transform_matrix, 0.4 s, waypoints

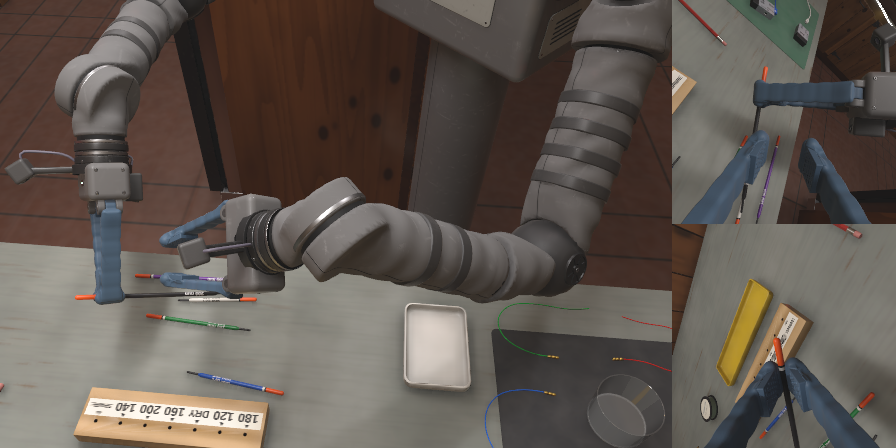R 715 11 128, 45 56 -70, 0 -78 -62, 4. L 636 70 186, 37 -73 -57, -51 -67 53, 30. Camera 770 515 728, -44 -50 -75, -75 66 0
right matrix: 0.894 -0.002 0.448 0.715 -0.280 -0.783 0.555 0.011 0.350 -0.622 -0.701 0.128; gripper: 0.004
left matrix: 0.775 -0.510 0.373 0.636 -0.091 -0.675 -0.732 0.070 0.625 0.534 -0.570 0.186; gripper: 0.030

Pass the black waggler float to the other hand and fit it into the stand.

right matrix: 0.816 0.352 0.458 0.704 -0.038 -0.758 0.651 0.023 0.577 -0.548 -0.605 0.171; gripper: 0.000
left matrix: 0.774 -0.509 0.375 0.636 -0.088 -0.674 -0.733 0.071 0.626 0.535 -0.567 0.186
